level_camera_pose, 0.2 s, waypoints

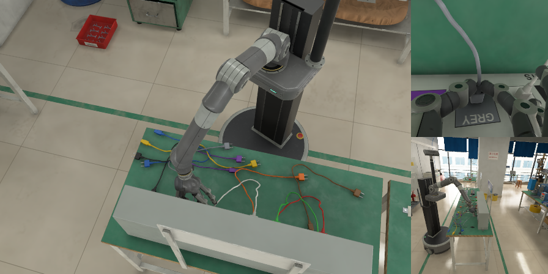R -139 1609 562, 10 91 -39, 97 -18 -17, 3, tips 0 -16 174, 30 94 176, 0 11 178, -30 96 176. Base. Camera 2471, -4 87 49, 100 5 0
R465902390510591461597482483003t500500500i500500500m500500500r500500500 B500500500

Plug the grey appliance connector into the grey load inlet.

R465902388510591460597482483000t500534481m500448461
